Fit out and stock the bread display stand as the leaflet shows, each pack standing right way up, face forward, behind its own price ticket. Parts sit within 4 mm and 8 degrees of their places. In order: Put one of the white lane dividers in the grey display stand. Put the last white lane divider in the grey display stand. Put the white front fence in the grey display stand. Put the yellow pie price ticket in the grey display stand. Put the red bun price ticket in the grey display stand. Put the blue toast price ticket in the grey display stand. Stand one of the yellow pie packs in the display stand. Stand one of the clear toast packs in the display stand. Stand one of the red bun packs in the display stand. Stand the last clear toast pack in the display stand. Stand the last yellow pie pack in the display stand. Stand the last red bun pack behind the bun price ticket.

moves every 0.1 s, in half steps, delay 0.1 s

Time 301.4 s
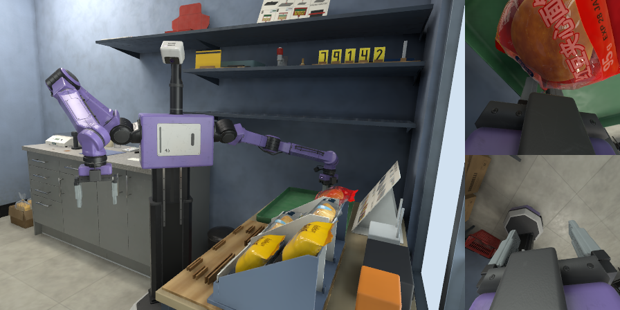C509 R387584477500600500407500463094e336485528 L632622641501600500408500460021e549550647

L487414476500506500500
L481416462500512500500
L477418448500518500500
L468424433500524500500
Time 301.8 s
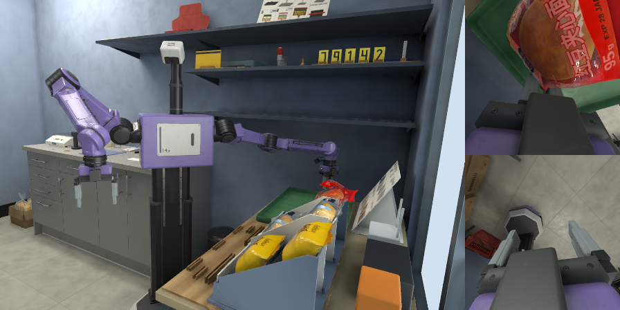C509 R387584477500600500407500463094e336485528 L630608638501600500407501463020e547548652

L464428421500530502500
L460434415500532502490e498496504
L460436411500534502500e502496498
L460436411498534502490
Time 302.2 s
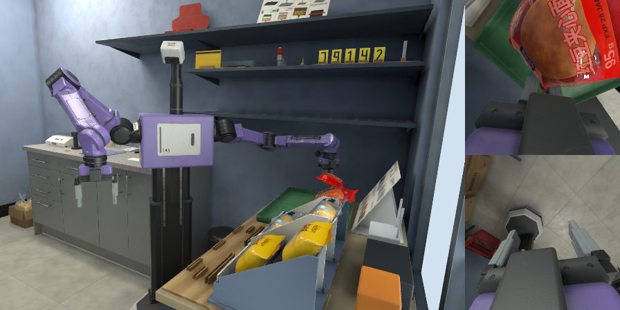C509 R387584477500600500407500463094e336485528 L624596626501600500403501477019e545547655

L462438413498532500490
L464444423498528500491
L471454437500524500491
L481470458500516502491
